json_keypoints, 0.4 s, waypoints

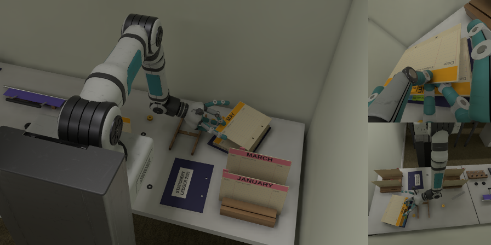R 605 -224 86, 15 -93 -33, 1 34 -94, 0, tips 0 -4 144, 89 -29 145, 6 6 147, -5 6 147, -89 -29 145. Base. Camera -487 -351 1135, 70 18 -69, 27 -96 2
{"arm": {"points": [586.2, -111.8, 125.8, 604.6, -226.9, 95.6, 604.7, -220.2, 76.8], "thumb": [0.0, -4.4, 144.1], "index": [89.1, -29.0, 145.0], "middle": [5.6, 6.4, 147.4], "ring": [-5.2, 6.4, 147.3], "little": [-89.4, -28.7, 144.7]}, "base": [0.0, 0.0, 0.000]}

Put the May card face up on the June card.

{"arm": {"points": [584.6, -113.4, 95.9, 605.4, -232.6, 75.6, 606.8, -213.5, 28.6], "thumb": [0.0, 23.0, 120.8], "index": [89.5, -29.2, 145.0], "middle": [-13.9, -18.5, 122.8], "ring": [13.9, -20.2, 120.8], "little": [-90.0, -28.9, 144.5]}}
